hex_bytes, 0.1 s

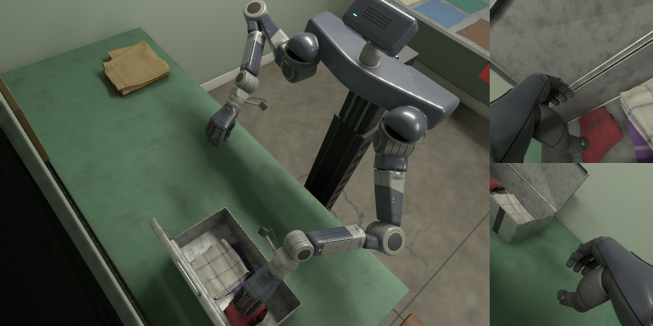R 12 1028 847, -13 97 -22, -56 -26 -79, 39, tips 15 20 124, 21 74 125, 4 74 126, -13 74 122, -27 77 109. L 116 1095 306, -14 98 -12, 75 18 64, 71, tips 15 -4 124, 21 -90 125, 4 -90 125, -13 -91 122, -28 -92 108. Base. Camera 2041, 8 80 59, 100 -10 0

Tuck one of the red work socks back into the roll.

8008008008008008009858008008008008008008008008008008008008008008007F0805822800800800372800800800800800800800800800800800800800800800800800800
